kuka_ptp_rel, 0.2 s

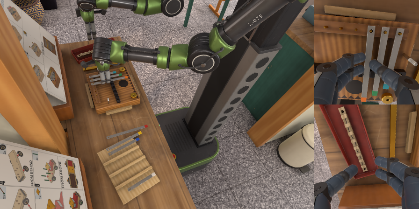R joints 7 10 91 -40 -94 -103, 527 -345 147, 0 0 -100, -1 100 0, 28, tips 0 -23 145, 12 22 147, -12 22 147. L joints -30 21 64 37 -67 111, 523 -106 78, 0 0 -100, 1 -100 0, 6, tips 0 13 146, 12 -10 146, -12 -11 147. Torso joints 814. Base. Camera 618 556 808, -30 -51 -81, -92 36 12

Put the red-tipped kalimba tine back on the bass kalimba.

R: GRIP(28.2)
L: PTP_REL {A1 1.91, A2 -1.88, A3 4.72, A4 -0.13, A5 -3.41, A6 0.17}
L: GRIP(5.2)
